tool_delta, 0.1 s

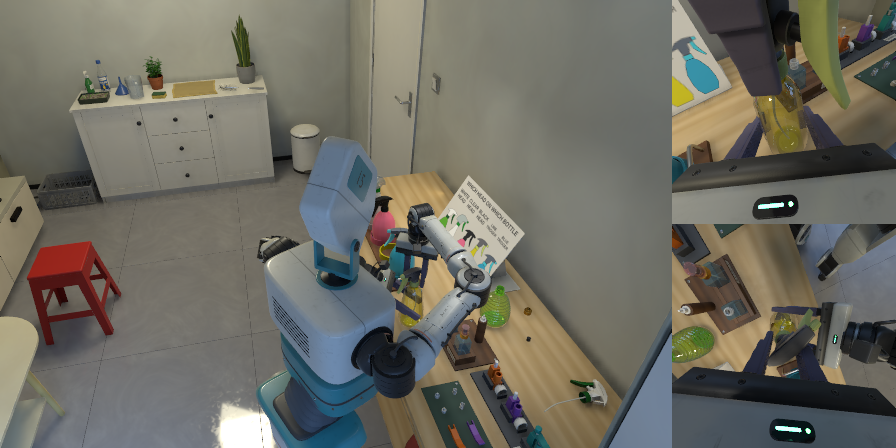R 237 1053 1185, 0 100 0, -93 0 36, 40. L 253 1170 1180, 81 56 -20, -25 0 -97, 69. Base. Camera 1239, -1 57 82, 100 2 0

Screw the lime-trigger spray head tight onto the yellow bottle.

R500500501499500448499 L499500501500500500495 B500500500
